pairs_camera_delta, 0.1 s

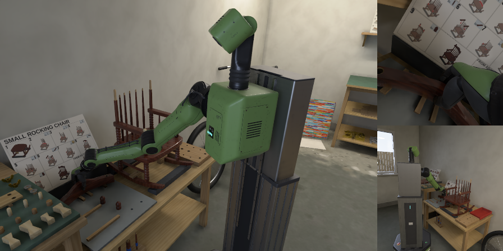R -542 307 1296, -3 92 39, -84 -23 50, 23, tips 16 27 124, 24 65 125, 7 65 125, -10 41 58. Base. Camera 838, 3 -92 -39

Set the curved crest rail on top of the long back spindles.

position x=+0 y=+0 z=+1 grip=-15 thumb thumb_x=+4 thumb_y=+32 thumb_z=-13 index index_x=-3 index_y=-17 index_z=-6 middle middle_x=-1 middle_y=-16 middle_z=-7 ring ring_x=+0 ring_y=+1 ring_z=-2 | base forward=+0 left=+0 turn_left=+0.0
